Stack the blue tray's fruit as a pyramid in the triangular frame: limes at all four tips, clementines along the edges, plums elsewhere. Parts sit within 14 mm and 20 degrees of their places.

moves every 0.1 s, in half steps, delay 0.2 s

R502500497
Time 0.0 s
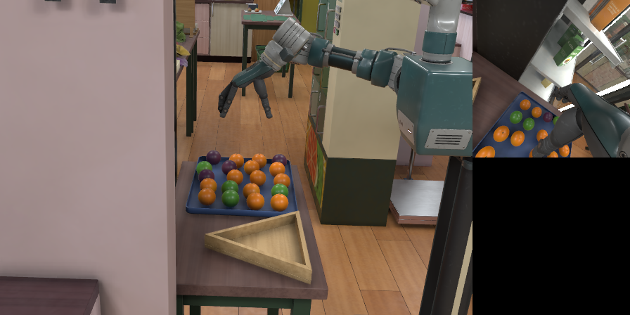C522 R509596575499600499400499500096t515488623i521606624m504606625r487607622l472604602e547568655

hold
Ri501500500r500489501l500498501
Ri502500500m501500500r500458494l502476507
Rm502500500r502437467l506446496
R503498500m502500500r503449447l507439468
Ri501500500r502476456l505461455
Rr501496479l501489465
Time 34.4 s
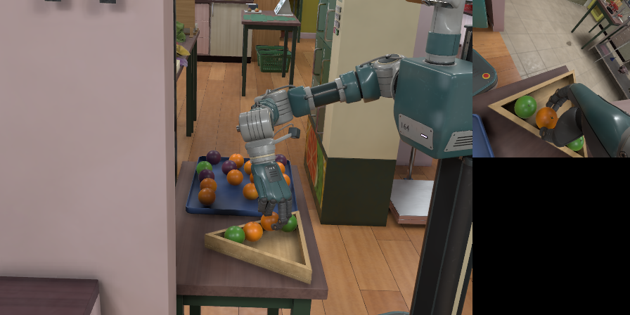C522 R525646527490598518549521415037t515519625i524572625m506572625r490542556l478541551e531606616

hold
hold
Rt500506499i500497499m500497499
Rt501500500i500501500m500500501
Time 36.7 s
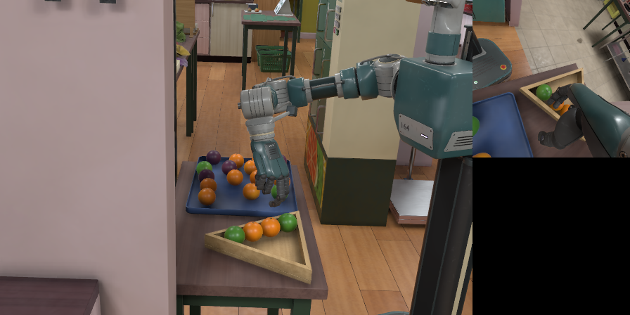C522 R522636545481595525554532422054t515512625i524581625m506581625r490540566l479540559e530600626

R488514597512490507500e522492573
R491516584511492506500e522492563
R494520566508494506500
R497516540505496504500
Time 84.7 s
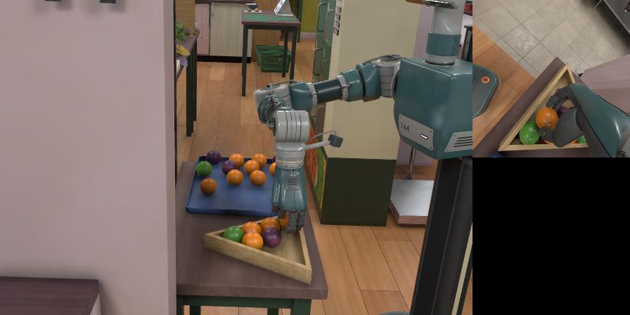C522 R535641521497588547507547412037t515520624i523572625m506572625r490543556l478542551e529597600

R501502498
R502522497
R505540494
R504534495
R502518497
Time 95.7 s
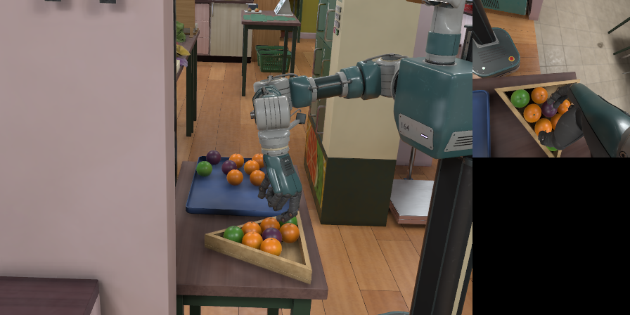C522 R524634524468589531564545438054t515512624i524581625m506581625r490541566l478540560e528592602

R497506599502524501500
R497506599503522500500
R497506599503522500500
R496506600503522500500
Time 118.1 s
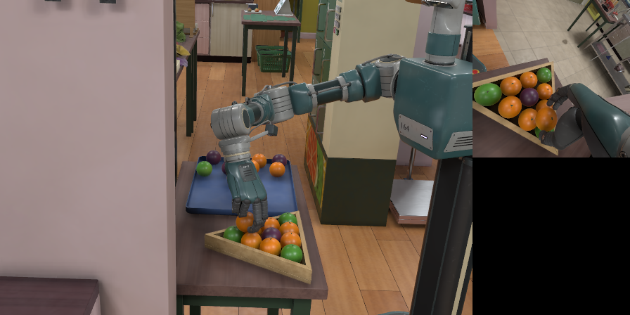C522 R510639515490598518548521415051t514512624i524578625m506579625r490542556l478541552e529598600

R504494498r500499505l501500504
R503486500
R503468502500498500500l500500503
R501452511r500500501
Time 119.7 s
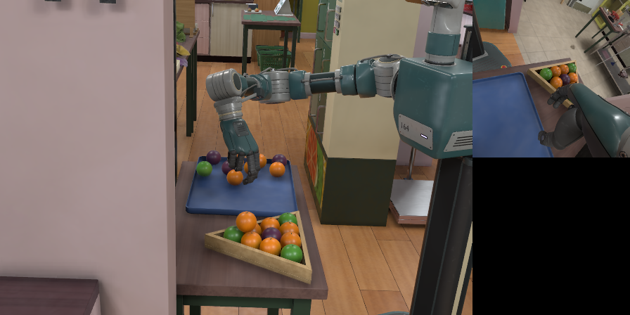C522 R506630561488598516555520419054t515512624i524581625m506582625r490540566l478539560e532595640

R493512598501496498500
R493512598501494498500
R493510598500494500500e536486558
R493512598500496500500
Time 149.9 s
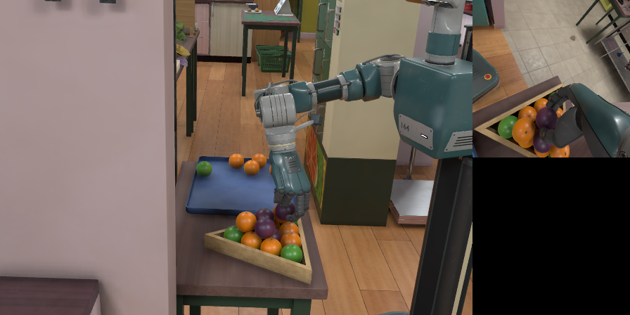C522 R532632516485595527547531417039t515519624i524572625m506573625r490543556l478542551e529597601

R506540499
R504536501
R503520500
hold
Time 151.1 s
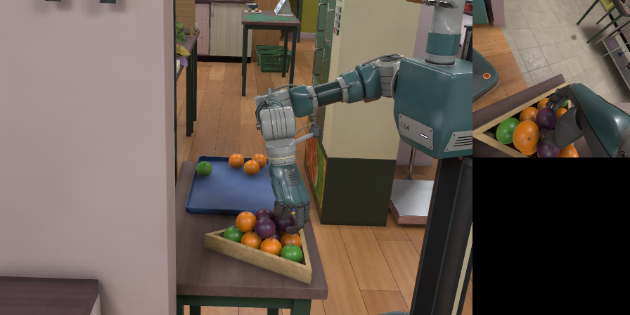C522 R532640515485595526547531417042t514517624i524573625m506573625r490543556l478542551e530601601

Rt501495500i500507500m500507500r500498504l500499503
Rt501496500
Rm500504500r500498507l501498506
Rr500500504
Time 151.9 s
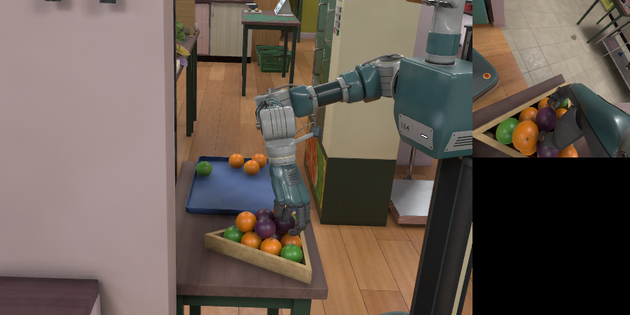C522 R533639515485595527547531417054t515512624i524581625m506581625r490541563l478540557e530601601

R504446528
R502446562r500499501
R503464591
R506486603501500498500
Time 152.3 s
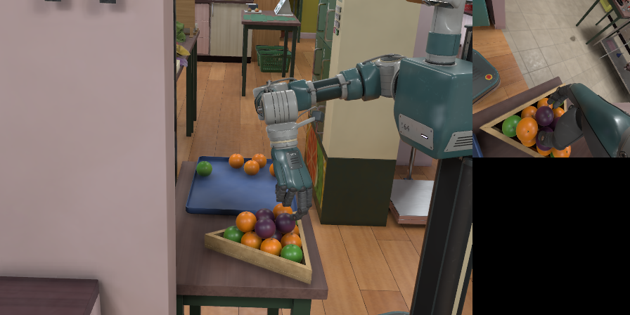C522 R533631518484595526547531417054t515512624i524581625m506581625r490541565l478539559e528596603

R507506609
R507514609
R506514606
R506514606
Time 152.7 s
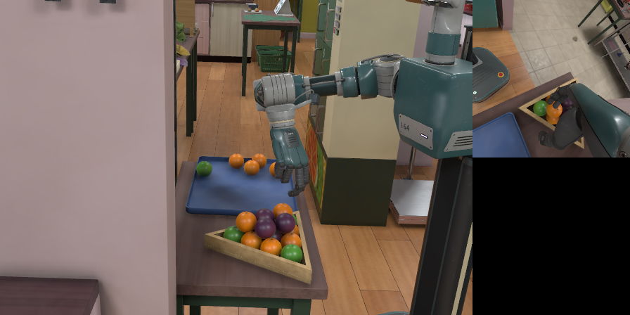C522 R534628543485595526547531417054t515512624i524581625m506581625r490540566l478540559e528596623

R505514608e540494612
R505514608
R506516606
R506514606
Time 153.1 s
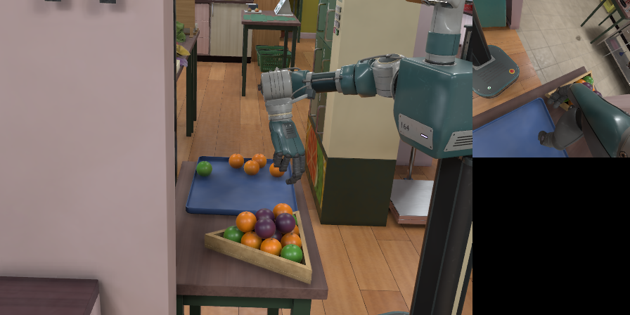C522 R535631566484595526547531417054t515512624i524581625m506581625r490540566l478540559e536597647

R505514608
R505514608
R505516608
R506518606
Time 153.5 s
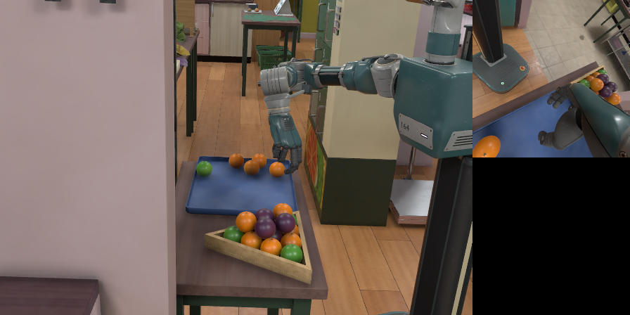C522 R535634587484595527547531417054t515512624i524581625m506581625r490540566l478540559e550593670

R505522592
R504530566
R502526540
R501512516500500500500
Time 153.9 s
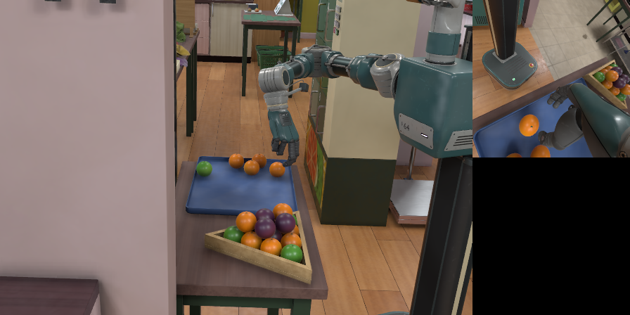C522 R536639612484595527547531417054t515512624i524581625m506581625r490540566l478540559e569584686

hold
hold
hold
hold
R504498498
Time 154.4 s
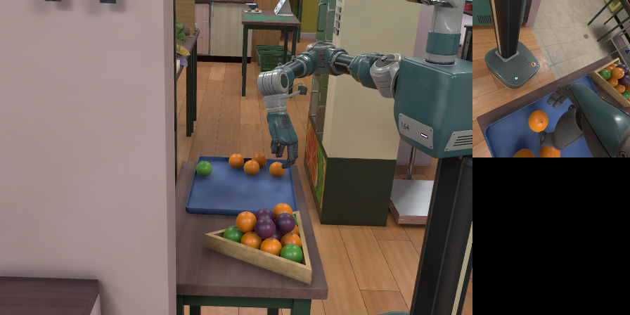C522 R536642615484595527547531417054t515512624i524581625m506581625r490540566l478540559e573582688

hold
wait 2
R499524507t500505500i500495500m500495500
R497548513
R499544512t500505500i500495500m500495500
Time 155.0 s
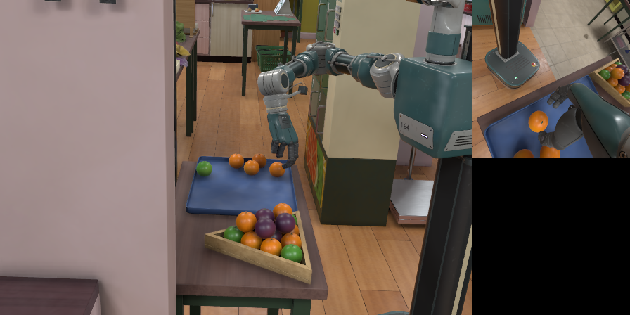C522 R537642615484595527547531417054t515512624i524581625m506581625r490540566l478540559e573582688

R498526506500500500500t500504500i500495500m500495500
R499512502t500504500i500495500m500495500
Ri500495500m500495500
Rt500499500i500495500m500500499
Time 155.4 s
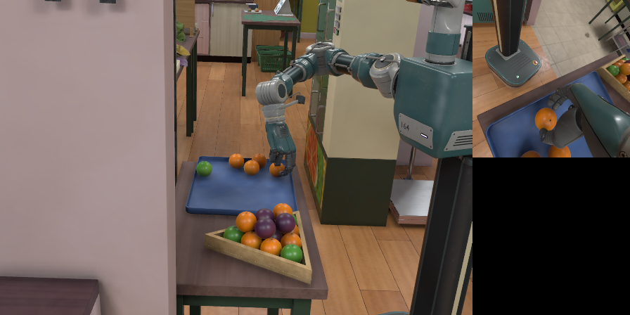C522 R536650618485595527547531417043t515517624i524575625m506575625r490540566l478540559e573583689

R503500500t500502500i499499500m500499500
Rt501507499i499498499m500497499r500500499l501500499
Rt501512498i499497499m500495499r500500497l501500497
R501494498t501509499i500497499m500496499
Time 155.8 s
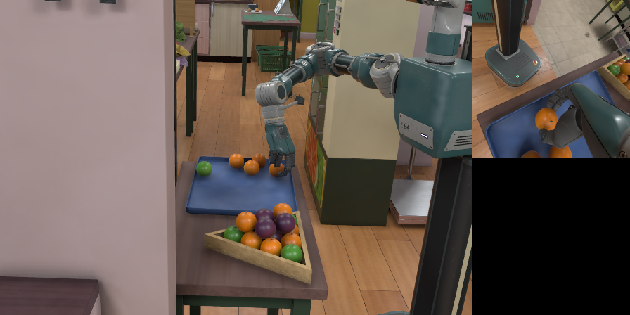C522 R535650618485595527547531417041t515516624i524571626m506573625r490540566l478540559e573583689

R502486497i500496500m500496499r500500497
R503468490t500508499m500495499r500500497l500500498
R502454478l500500498
R500448447t500510499i499495499m500494499r500500497l500501498
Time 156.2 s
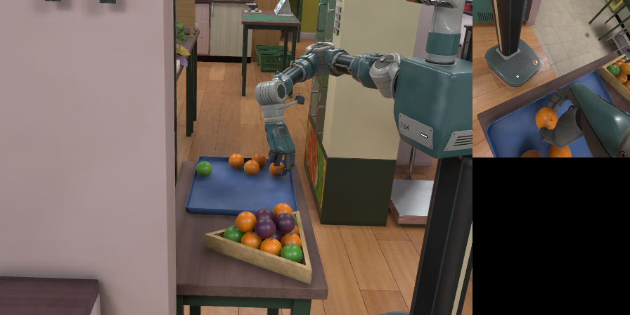C522 R535650618485595527547531417038t515519624i524572625m506573625r490540563l479540557e574582689

R498450418t500511499i499494499r500500497l501501498
R497462402t501512498m500493498l500501498e423538446
R498472398r500501498l500501498
R500478396l500501498
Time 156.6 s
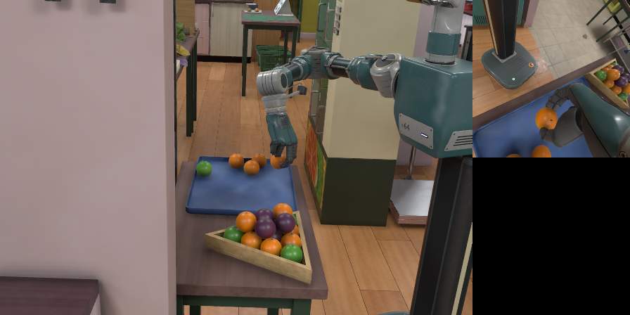C522 R535639607485595526547531417037t515519624i524571626m507572626r490540559l479540554e566587684

R501480394r500501498
R501480394
R500480396
R500480396r499502499
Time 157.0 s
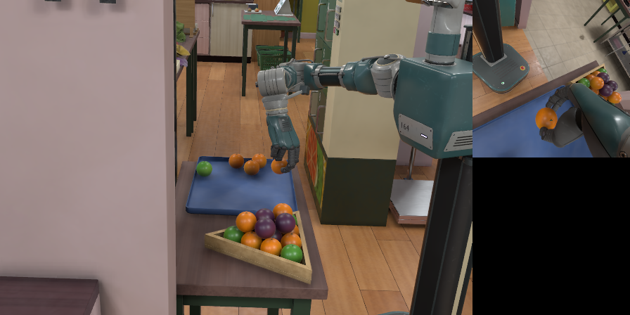C522 R534634585485595527547531417037t515519624i524571626m507572625r490541557l479542551e548595667

R500480396e451502399
R501478394e457492399
R498478395
R500480396
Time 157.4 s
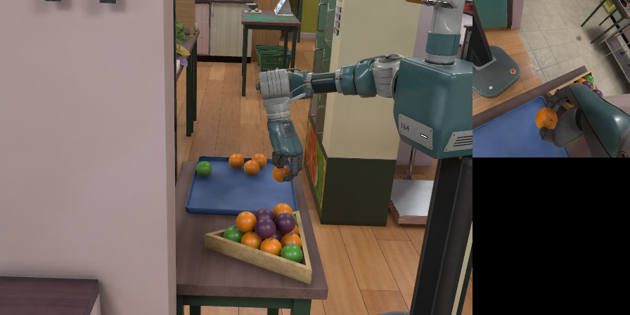C522 R534630562485595527547531417037t515519624i524571626m507572625r490542556l478542551e535597645

R500480396
R500480396
R500480396
R501482394
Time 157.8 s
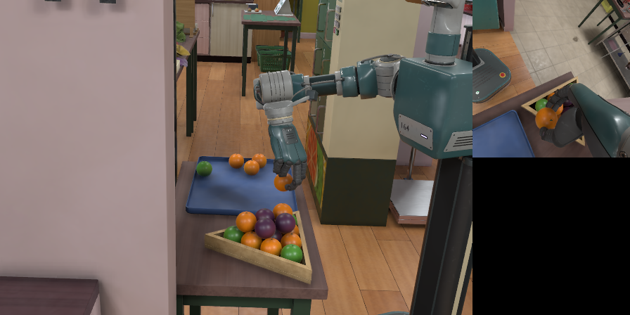C522 R533625539486595527547531417037t515519624i524571626m507572625r490543556l478542551e528595622

R500488396
R500508402500500503500
R499532413e518500421
R500550444e514512455
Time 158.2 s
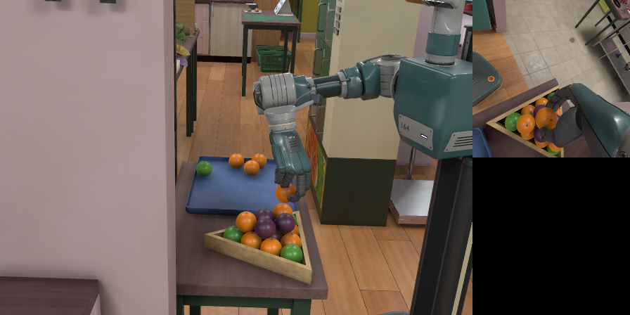C522 R532622516486595527547531417037t515519624i524571626m507572625r490543556l478542551e528592599

R501554476
R502534494
R502512501
hold
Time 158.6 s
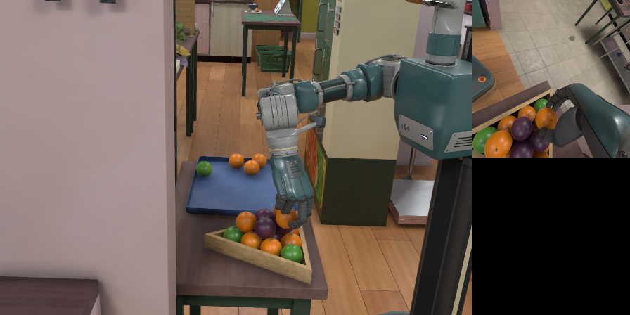C522 R532631503485595528547531418037t515519624i524571626m507572625r490543556l478542551e531593588

hold
hold
hold
hold
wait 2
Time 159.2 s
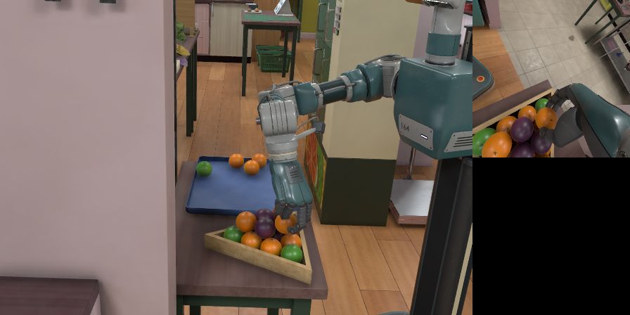C522 R532632503485595527547531417037t515519624i524571626m507572625r490543556l478542551e531595588

R501522498
R501542498
R501538498
R503518500
R503506500
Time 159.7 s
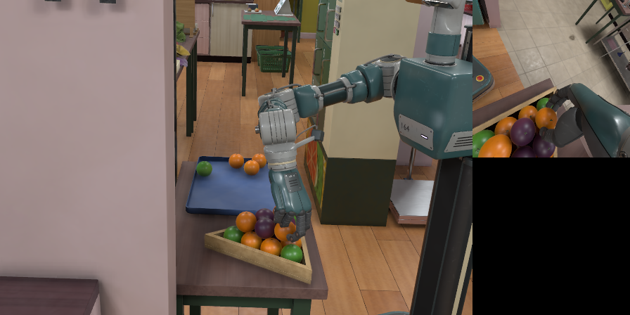C522 R532637503485595527547531417037t515519624i524571626m507572625r490543556l478542551e532597588

R503502500
hold
hold
Rt500509499i500496499m499495499
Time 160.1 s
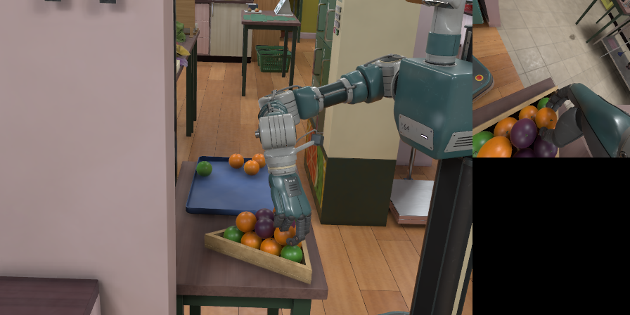C522 R532640503485595527547531417037t515519624i524571626m507572625r490543556l478542551e532598588

Rt500503500i500499500m500498500
Rt500499500i500501500m500501500
Rt500499500i500502500
Rt500499500i500502500m500502500
R503500500t500498500i500503500m500503500
Rt500495500i500507500m500507500r500499501l500499501
Rt500493500i500508500m500508500r500497503l500498504
Rt500496500m500505500r500498506l500499503
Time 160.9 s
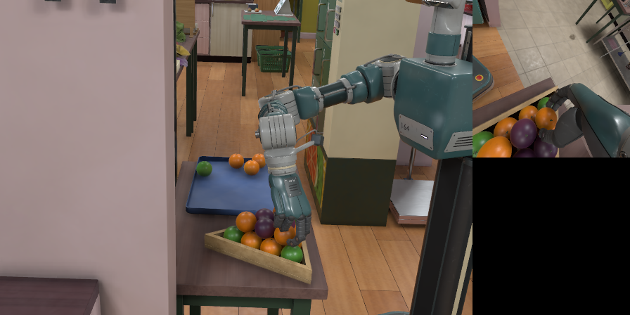C522 R532640503485595527547531417042t515517625i524574626m507574626r490543556l478542551e532598588

Rt500499500r500499504l501499506
R501498498r500500503l501499504
R502492497r500500502l501499504
R505484496r500500502l500500502
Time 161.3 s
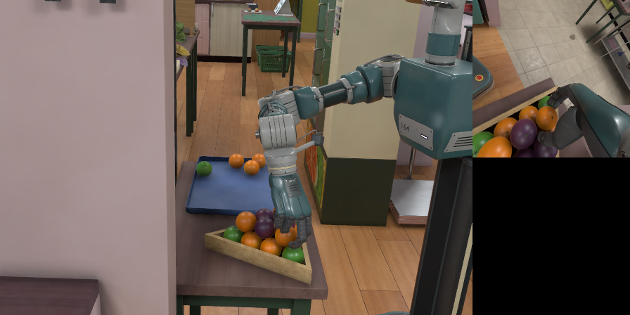C522 R532640503485595527547531417055t515511625i524581626m507581626r490540561l478540555e532598588

R504466501r500500502
R501450511498500499500r500500502l500500501
R495444542r500500502
R491448571497500500500r500500502
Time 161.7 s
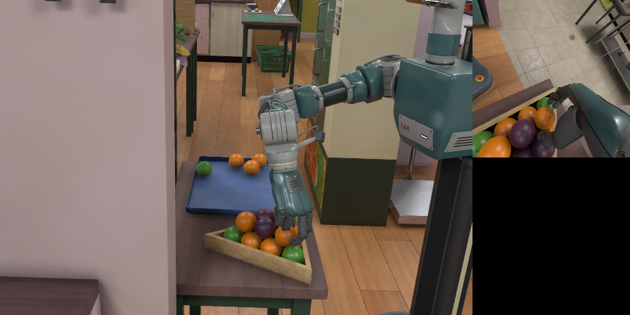C522 R532637502485595527547531417054t515512625i524581626m507581626r490540563l478539559e532597588

R489468593498500499500e481492589
R487490601498500499500
R488504604498500499500
R489510603500500497500
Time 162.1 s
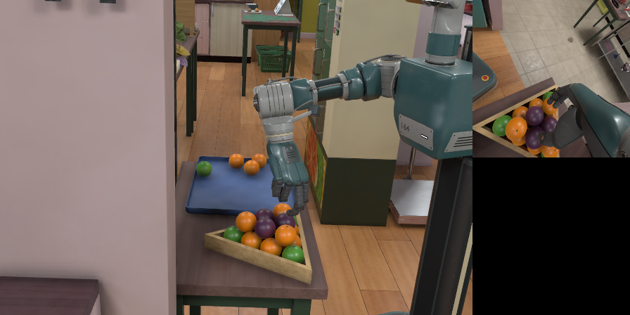C522 R530626516485596525547529417054t515512625i524581626m507581626r490540566l478539560e528594601

R489510603500500497500
R489510603500500497500
R489508603500500497500
R487508601498500499500
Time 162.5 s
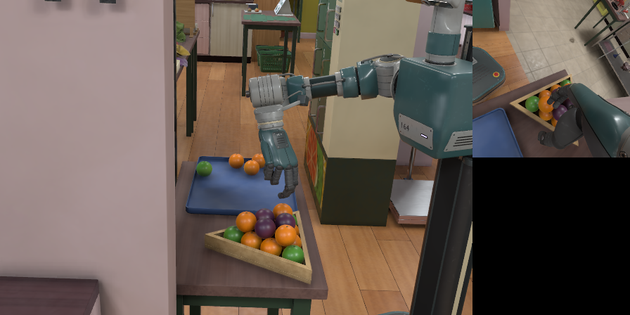C522 R527627539486596523548527416054t515512625i524581626m507581626r490540566l478539560e529597624

R487510601498500499500
R489508603498500499500e541492597
R489508603e545484593
R487508601500500497500
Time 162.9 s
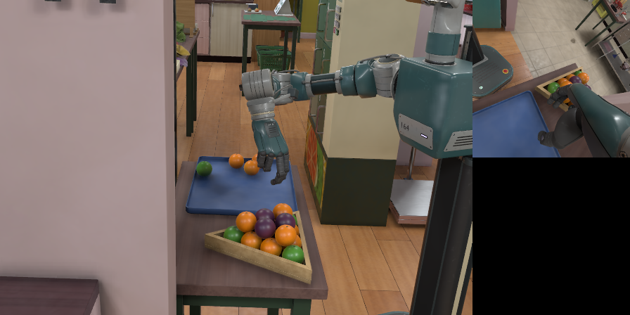C522 R524630562487597522548525416054t515512625i524581626m507581626r490540566l478539560e535598646

R487508601
R489508603498500499500
R489508603498500499500
R487510601498500499500
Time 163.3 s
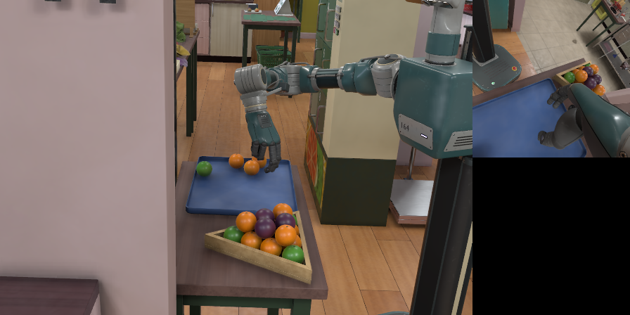C522 R521631582488597521548524416054t515512625i524581626m507581626r490540566l478539560e546595665

R489516600498500499500
R489524595498500499500
R491532571
R495536542
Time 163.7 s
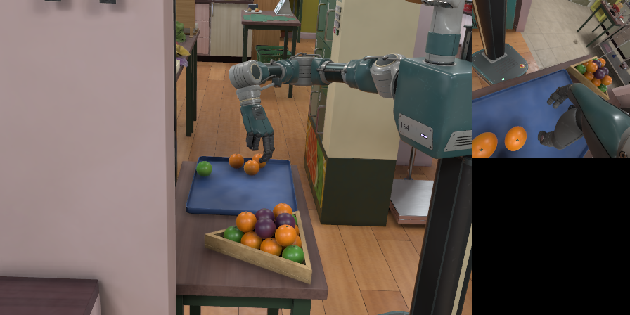C522 R519634605489598519548522415054t515512625i524581626m507581626r490540566l478539560e560590679

R499524517500500500500
R501508506
hold
hold
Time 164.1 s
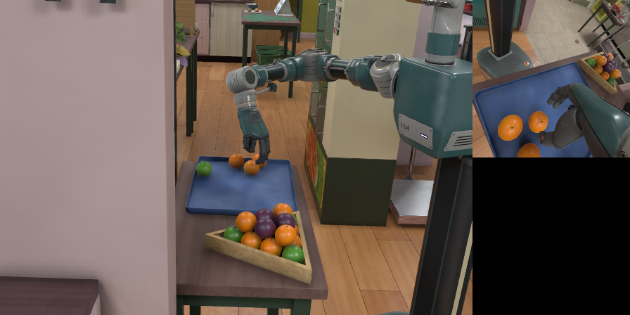C522 R517641619490598518548521415054t515512625i524581626m507581626r490540566l478539560e566588684

hold
hold
R502498497
hold
R504498498
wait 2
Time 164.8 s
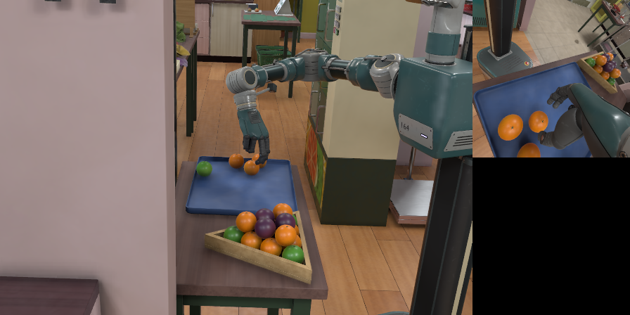C522 R517641619489598518548521415054t515512625i524581626m507581626r490540566l478539560e566588684

R500526503t500503500i500497500m500497500
R498550509t500505500i500495500m500495500
R498546509m500494500
R499528504t500505500i500494500m500494500
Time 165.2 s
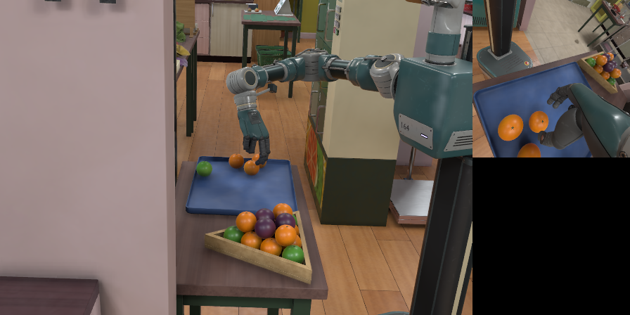C522 R517642619489598518548521415054t515512625i524581626m507581626r490540566l478539560e566588684

R502512501500500500500t500504500i500494500m500494500
Rt500504500i500494500m500494500
Rt500499500i500493500m500500499
Rt500503499i499498499m500498499
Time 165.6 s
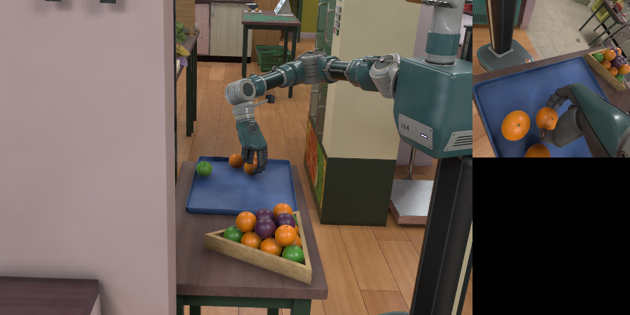C522 R516651620490598518548521415042t515517625i524574626m507574626r490540566l478539560e566589684

Rt500508499i499497499m500497499r500500499l501500499
R501498498t501513498i499497499m500494499r500500497l501500497
R501492498t501510499m500496499
R502484497i500496499m500495499r500500497
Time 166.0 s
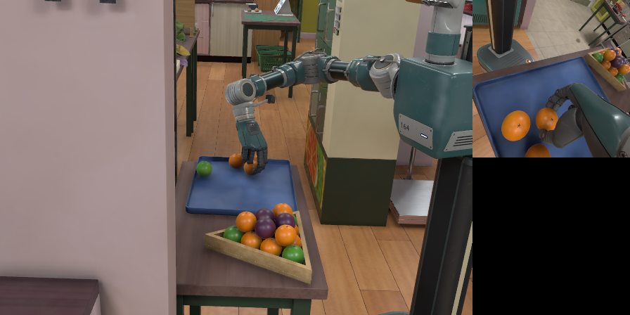C522 R516651620490598518549521415041t515516625i524571626m507572625r490540566l478539560e566589684

R502468491i500495499r500500497l501500497
R502454478
R504448450t500510498i499495499r500500497
R504450422t500511498m499494498r500501497l500500498e456510466
